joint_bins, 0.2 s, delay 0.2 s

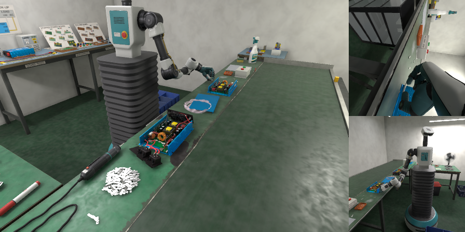R joints -4 20 91 -41 -66 18, 372 -509 22, -26 -75 -61, 95 -32 0, 9, tips 17 29 107, 18 62 108, 6 44 67, -10 41 60, -22 40 54. Torso joints 330. Base. Camera -1191 -907 556, 79 38 -48, 43 -90 0

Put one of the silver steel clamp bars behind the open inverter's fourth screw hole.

130 133 130 144 128 135 16 128 128 128 128 128 128 128 128 128 128 128 128 128 128 128 128 128 128 128
